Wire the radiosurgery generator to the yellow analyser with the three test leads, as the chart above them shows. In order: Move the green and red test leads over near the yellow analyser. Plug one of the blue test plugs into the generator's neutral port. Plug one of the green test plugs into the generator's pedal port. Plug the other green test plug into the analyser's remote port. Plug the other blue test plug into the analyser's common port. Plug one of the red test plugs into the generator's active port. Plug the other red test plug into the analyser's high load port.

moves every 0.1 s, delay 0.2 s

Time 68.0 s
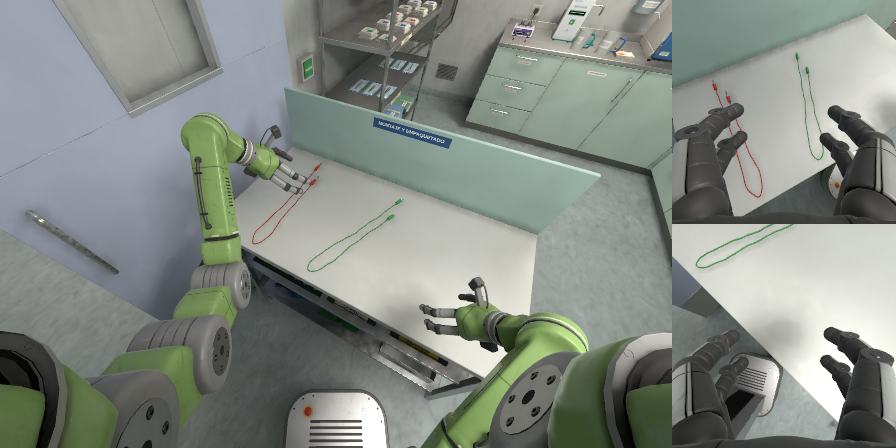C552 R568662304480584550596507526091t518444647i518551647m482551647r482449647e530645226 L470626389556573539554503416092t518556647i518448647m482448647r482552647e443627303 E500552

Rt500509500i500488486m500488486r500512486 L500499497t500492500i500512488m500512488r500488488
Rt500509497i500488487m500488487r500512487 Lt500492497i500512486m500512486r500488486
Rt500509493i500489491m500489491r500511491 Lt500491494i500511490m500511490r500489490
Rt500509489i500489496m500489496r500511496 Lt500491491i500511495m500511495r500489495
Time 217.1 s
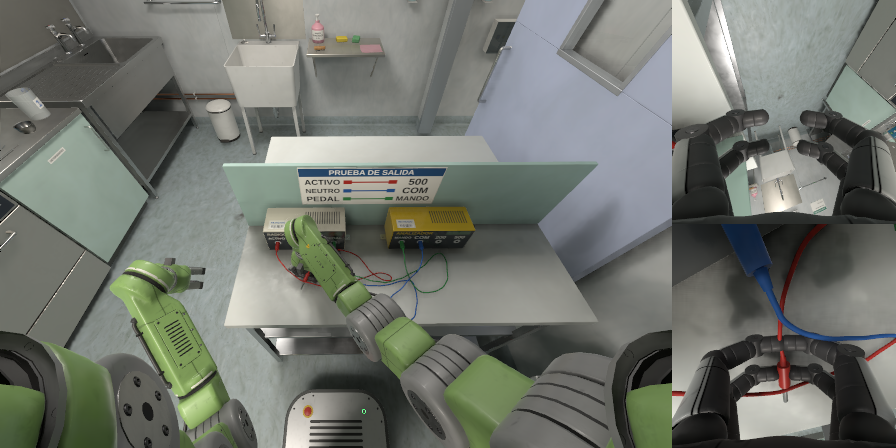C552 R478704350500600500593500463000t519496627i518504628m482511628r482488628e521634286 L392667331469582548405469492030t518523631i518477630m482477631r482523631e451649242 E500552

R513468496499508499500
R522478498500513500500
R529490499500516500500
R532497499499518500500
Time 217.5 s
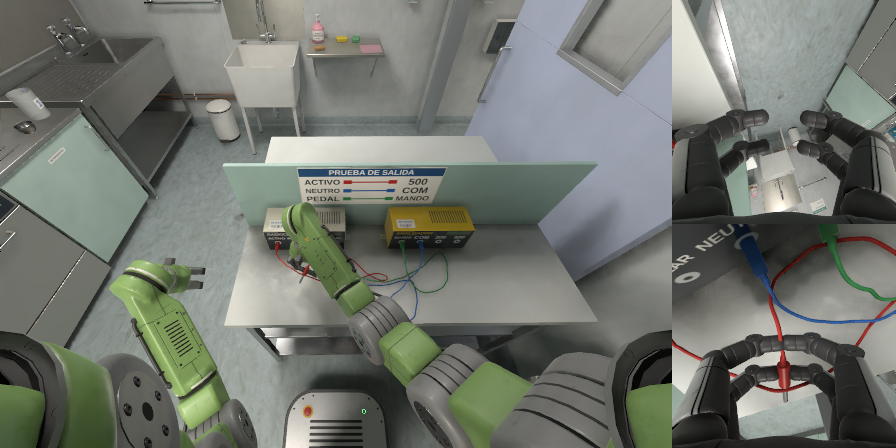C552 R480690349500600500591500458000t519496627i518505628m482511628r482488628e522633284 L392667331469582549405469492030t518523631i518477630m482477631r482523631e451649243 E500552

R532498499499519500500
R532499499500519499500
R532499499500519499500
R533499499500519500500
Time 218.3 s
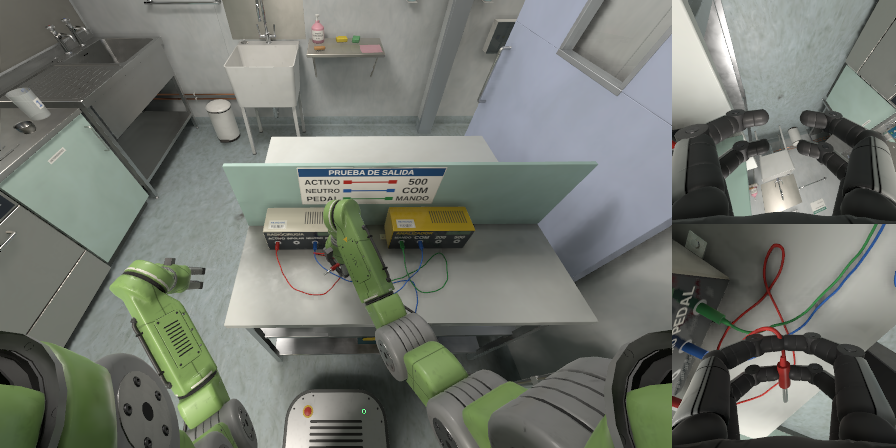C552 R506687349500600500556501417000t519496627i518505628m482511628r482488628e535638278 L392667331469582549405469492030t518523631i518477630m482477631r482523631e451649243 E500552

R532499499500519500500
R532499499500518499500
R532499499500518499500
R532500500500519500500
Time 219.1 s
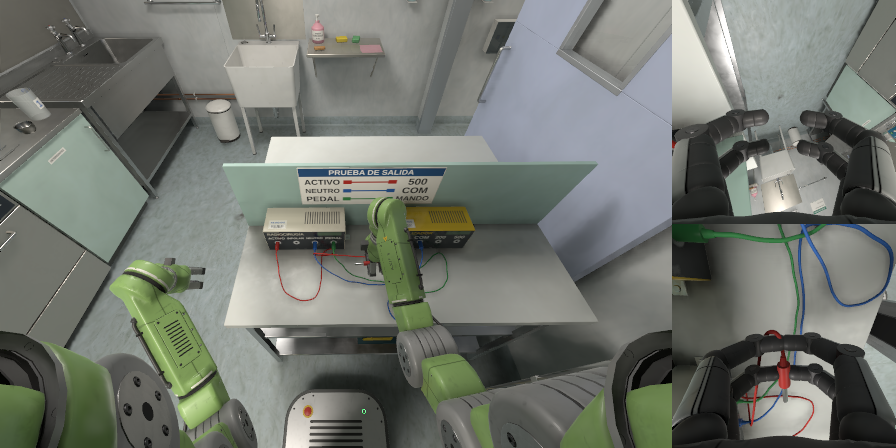C552 R533687349500600500503500400000t519496627i518505628m482511628r482488628e544641275 L392667331469582549405469492030t518523631i518477630m482477631r482523631e451649243 E500552

R532500499500519500500
R531501500500519500500
R531501500500519499500
R532501499500518499500
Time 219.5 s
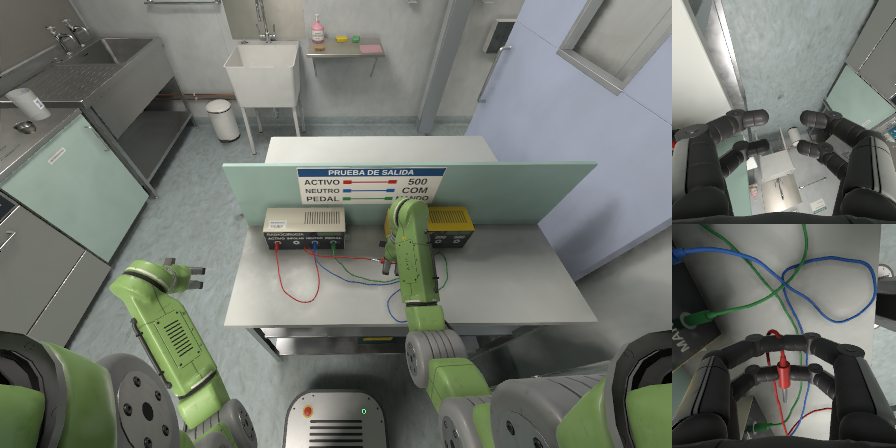C552 R548687349500600500471499404000t519496627i518505628m482511628r482488628e549642274 L392667331469582549405469492030t518523631i518477630m482477631r482523631e451649243 E500552

R532501499500518500500
R531501499500519500500
R531502499500519499500
R531502499500519499500
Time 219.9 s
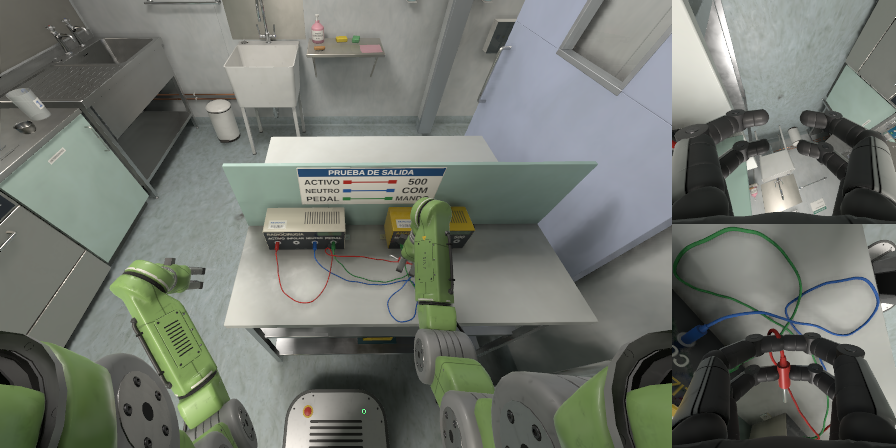C552 R562688349500600499445499416000t519496627i518505628m482511628r482488628e553642274 L392667331469582549405469492030t518523631i518477630m482477631r482523631e451649243 E500552

R531502499501519499500
R532502500501518499500
R532502499500518500500
R531502499500519500500
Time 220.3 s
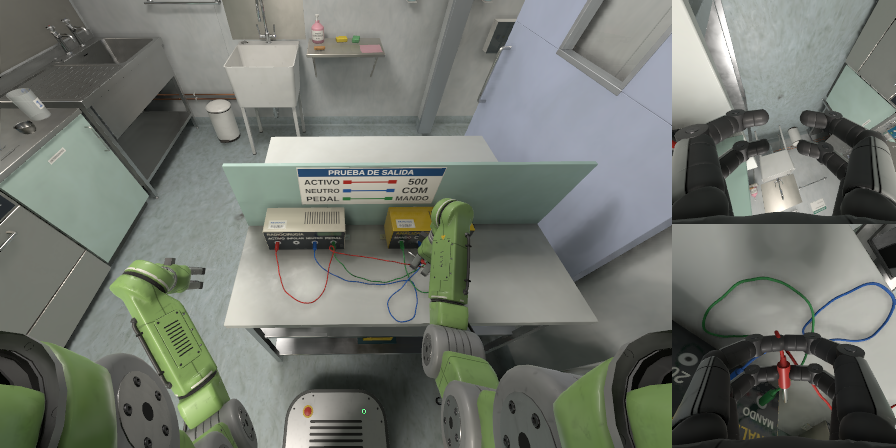C552 R573689349500600500426500433000t519496627i518505628m482511628r482488628e556642275 L392667331469582549405469492030t518523631i518477630m482477631r482523631e451649243 E500552

R531502499500519499500
R531502499500519499500
R531502499501519500500
R531502499501519500500
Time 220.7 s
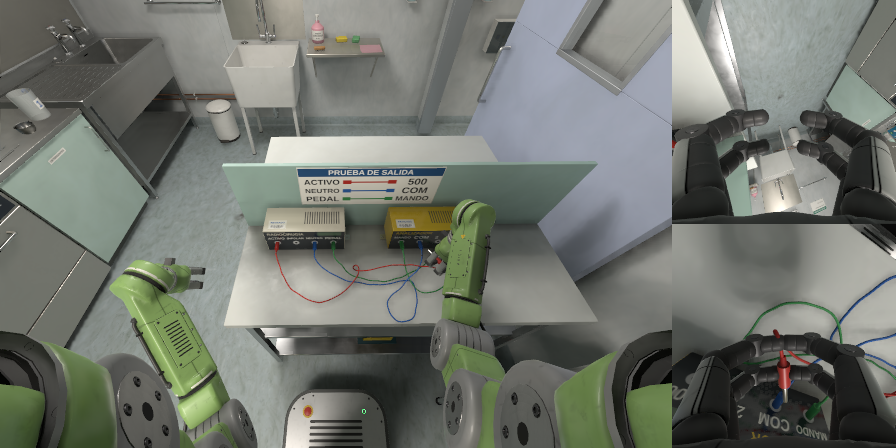C552 R587690349500600499410500456000t519496627i518505628m482511628r482488628e561642277 L392667331469582549405469492030t518523631i518477630m482477631r482523631e450649243 E500552

R531502499500518500500
R529505503500517499500
R526508507500516499500
R518510511500511500500
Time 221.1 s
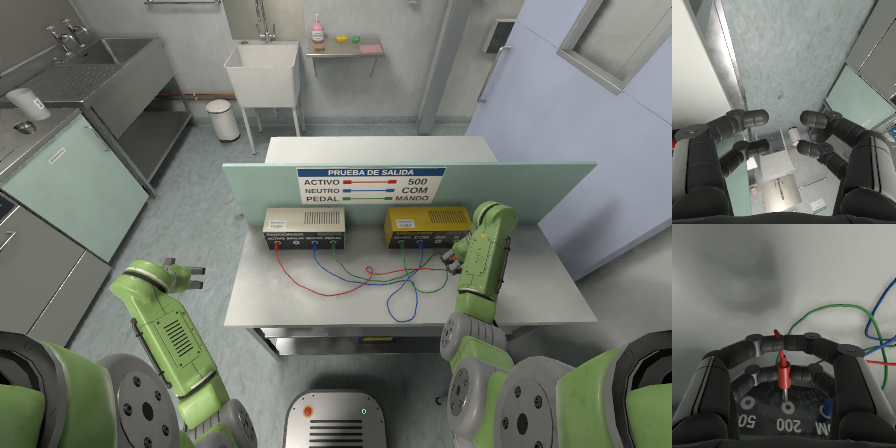C552 R602692349500600500401500486000t519496627i518505628m482511628r482488628e569639281 L392667331469582549405469492030t518523631i518477630m482477631r482523631e450649243 E500552

R507511515501505500500
R501509512
hold
hold
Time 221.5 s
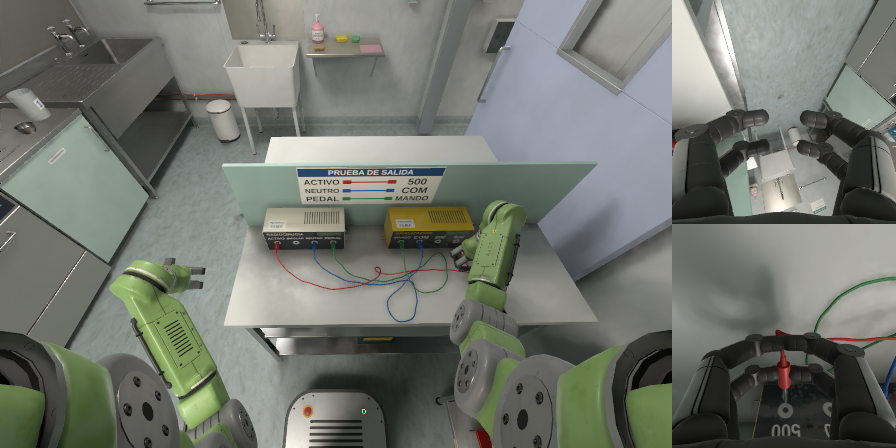C552 R608696353499600499400499499000t519496627i518505628m482511628r482488628e572637286 L392667331469582549405469492030t518523631i518477630m482477631r482523631e450649243 E500552

hold
hold
hold
hold
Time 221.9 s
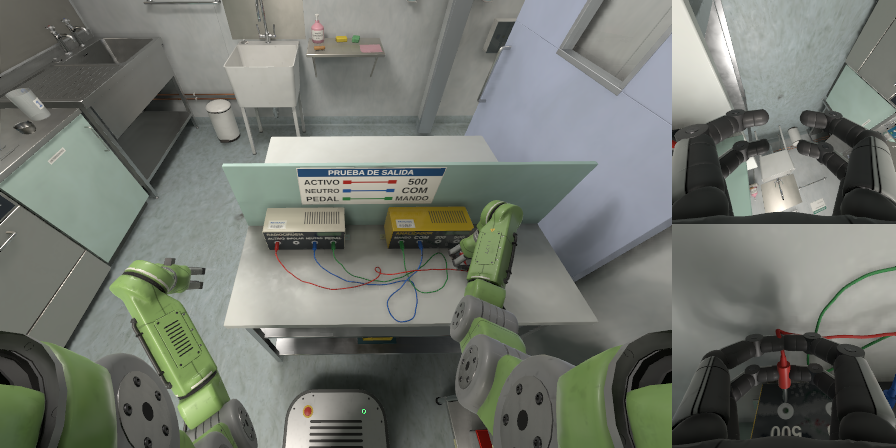C552 R608697355500600500400500499000t519496627i518505628m482511628r482488628e572636286 L392667331469582549405469492030t518523631i518477630m482477631r482523631e451649243 E500552

R499500500
hold
R499499499
hold
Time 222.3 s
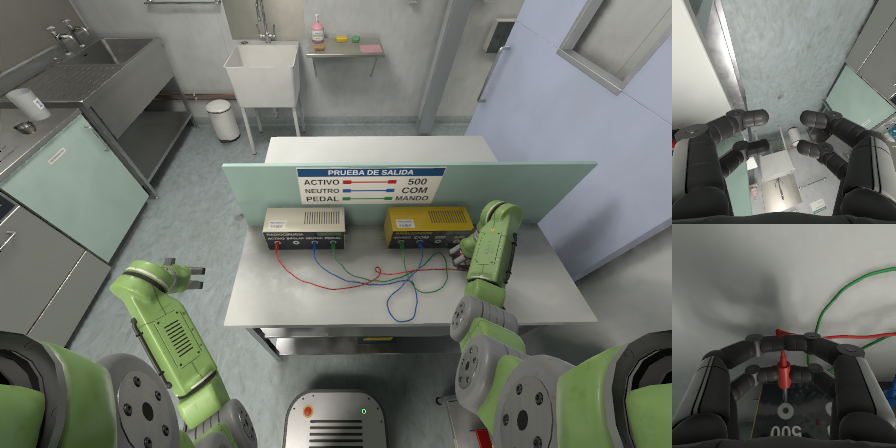C552 R608697355500600500400500499000t519496627i518505628m482511628r482488628e572636286 L392667331469582548405469492030t518523631i518477630m482477631r482523631e450649243 E500552

hold
R499499505499501500500
R499500511498502500500
R499499513
R499499511
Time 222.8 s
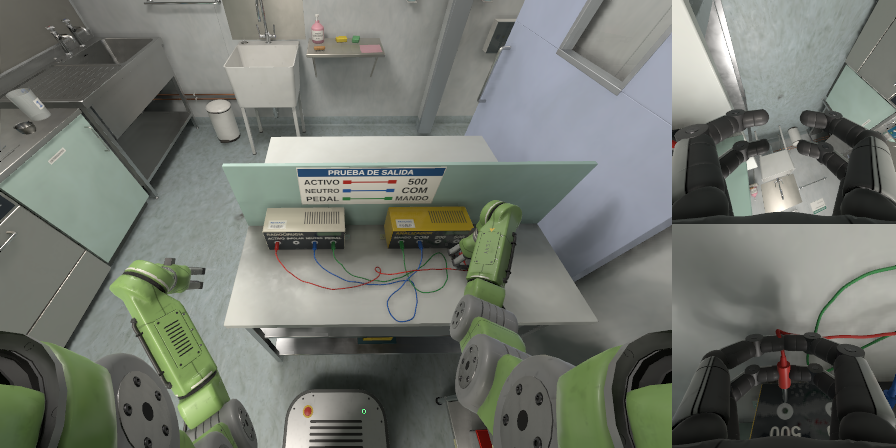C552 R608697356500600499400500500000t519496627i518505628m482511628r482488628e572636288 L392667331469582549405469492030t518523631i518477630m482477631r482523631e450649243 E500552

R500499510
R499499507
R499498503
hold
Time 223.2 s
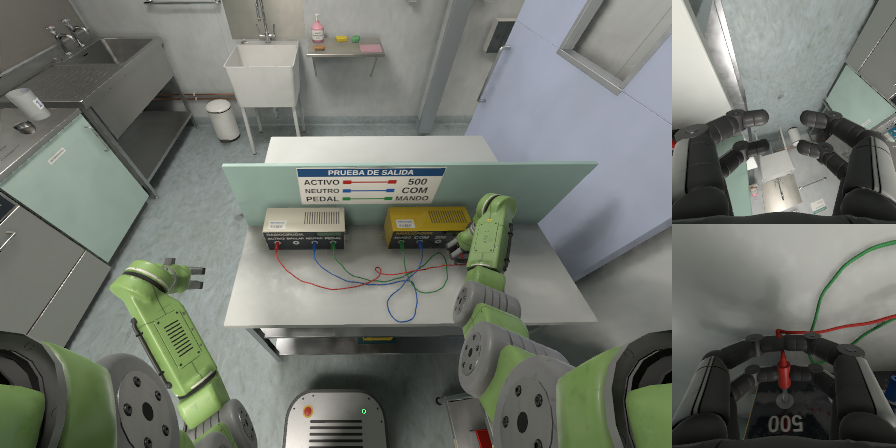C552 R608698361500600498400500501000t519496627i518505628m482511628r482488628e574631293 L392667331469582548405469492030t518523631i518477630m482477631r482523631e450649242 E500552

hold
R499499505
R499499511
R500499514
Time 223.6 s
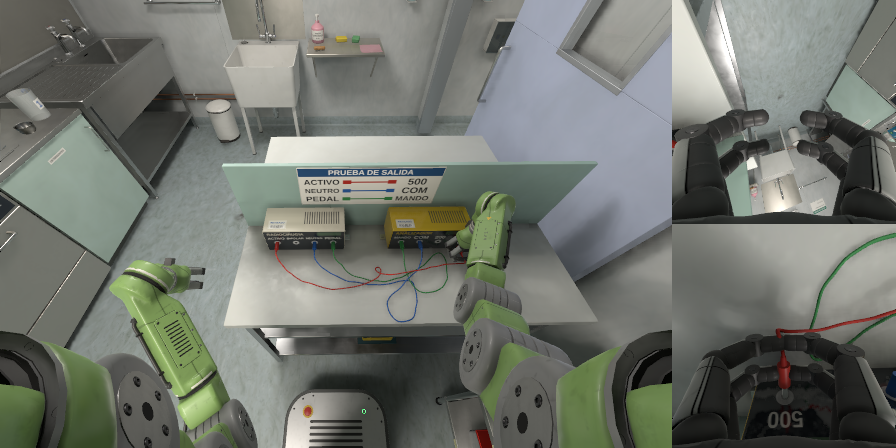C552 R608697362500600498400500501000t519496627i518505628m482511628r482488628e574631294 L392667331469582549405469492030t518523631i518477630m482477631r482523631e450649243 E500552

R500499515
R499497516
R500497519
R500499514
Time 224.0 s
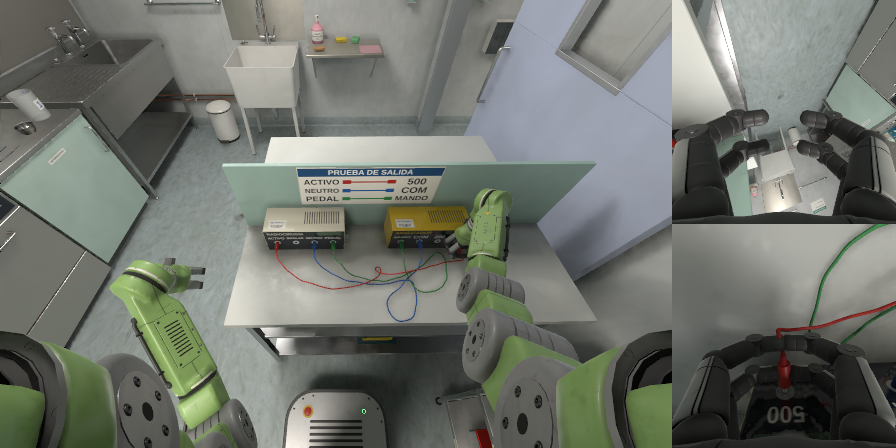C552 R608698367499600498400499501000t519496628i518505628m482511628r482489627e575627300 L392667331469582549405469492030t518523631i518477630m482477631r482523631e450649244 E500552

hold
R500498506
R500498502
R500498499
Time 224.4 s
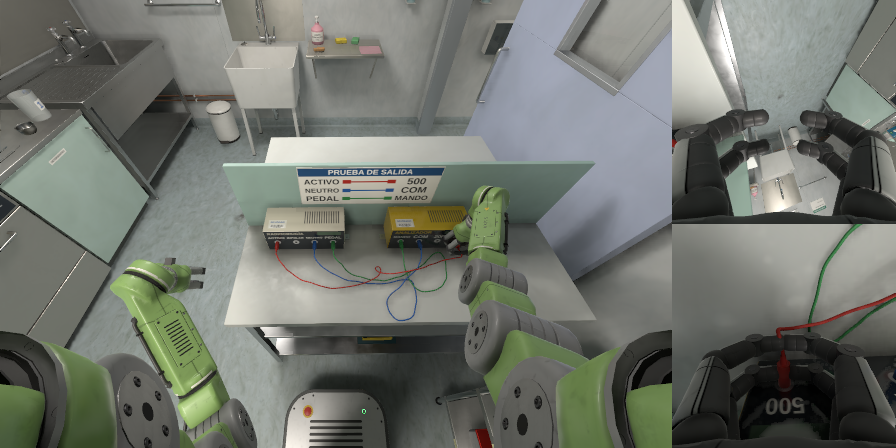C552 R608698370499600498400499502000t519496628i518505628m482511628r482488628e576624303 L392667332469582549405469492030t518523631i518477630m482477631r482523631e450649245 E500552

R499498497
R499498497
hold
hold
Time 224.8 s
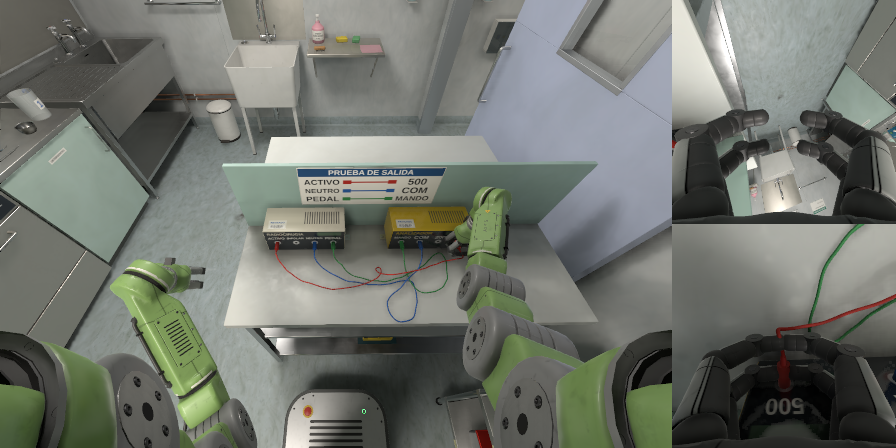C552 R608698367500600499400500501000t519496628i518505628m482511628r482488628e575626299 L392667331469582548405469492030t518523631i518477630m482477631r482523631e450649243 E500552

hold
Ri500469471m500469474r500532474
R499499499t500512490i500478481m500476483r500525483
Rt500497500i500498496m500494497r500507497
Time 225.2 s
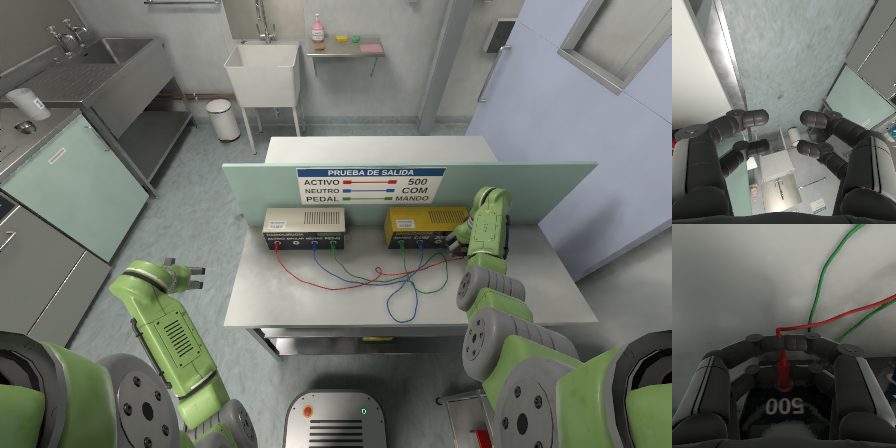C552 R608698367500600498400500501000t519496628i518505628m482511628r482488628e575626298 L392667330469582548405469492030t518523631i518477630m482477631r482523631e450649242 E500552

R499499499t500485504i500514501m500508502r500493502
R499499499t499483504i500518502m500511502r500490502
Rt499485503i500519503m500512503r500490503
Rt500494500i500510502m500507502r500493502
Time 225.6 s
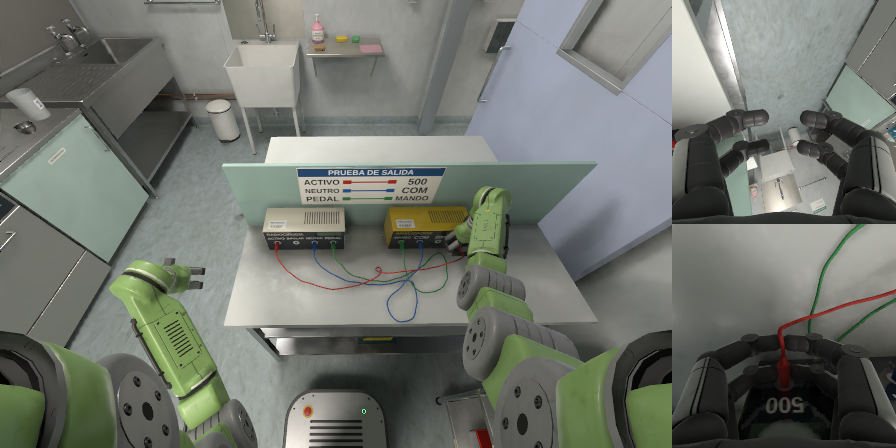C552 R608697368500600498400500501006t519488629i518510628m482514629r482486629e575626299 L392667331469582549405469492030t518523631i518477630m482477631r482523631e451649243 E500552

Rt500499500i500502501m500502501r500498501
R500495496t500499500i500501500m500501500r500499500
R500486490t500499500
R500476483
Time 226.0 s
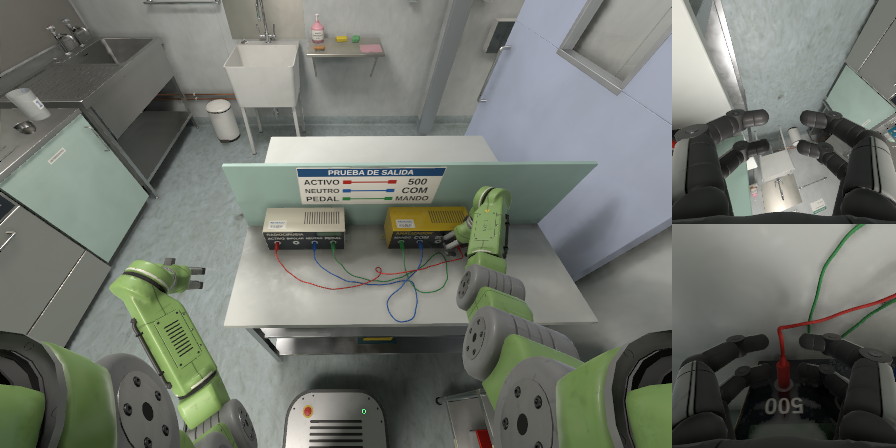C552 R608697367500600498400500501029t518478631i518522631m482522631r482478631e575627298 L392667331469582548405469492030t518523631i518477630m482477631r482523631e450649242 E500552

R500469478501500499500
R499468473504500497500
R498471469509500494500
R498475466513500492500
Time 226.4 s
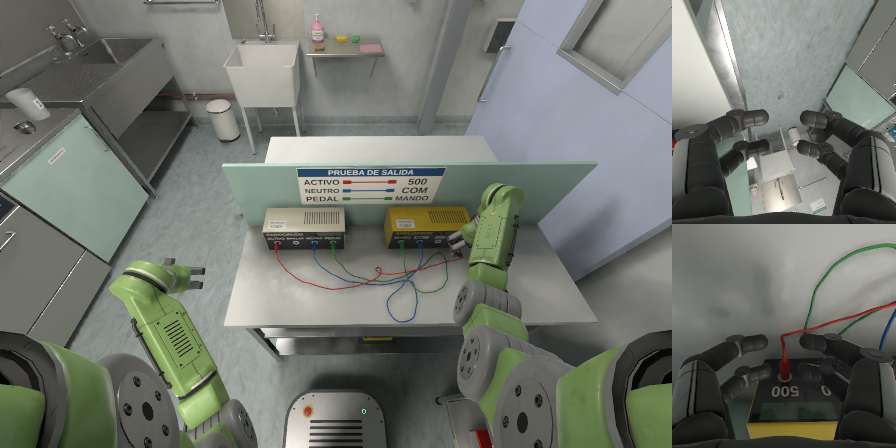C552 R608687360501600500400501501031t518477631i518523631m482523631r482477631e573631293 L392667330469582548405469492030t518523631i518477630m482477631r482523631e450649242 E500552

R498479466514500491500
R497482467515500490500
R498483467515500490500
R498483468515499490500
